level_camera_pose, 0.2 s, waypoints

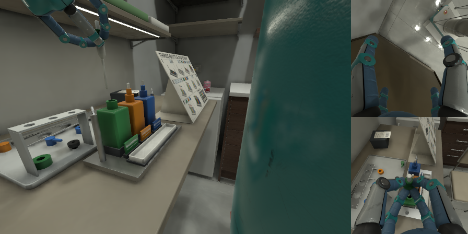R -150 -46 302, 15 57 81, 62 58 -52, 12, tips 0 -16 123, 14 0 123, 0 9 121, -10 0 121. L -444 -57 -293, 0 100 0, 51 0 86, 126, tips 0 73 123, 73 0 123, 0 -73 123, -73 0 123. Base. Head -60 20. Camera 221, 0 35 94, 100 0 0
R463488326515557581562558448012t500500500i500500500m500500500r500500500 L389486177500600500551500586126t500500500i500500500m500500500r500500500 B500500500 E500500

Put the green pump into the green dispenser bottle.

R463490325515555582564558450000t501508496i487498494m503497499r500497501
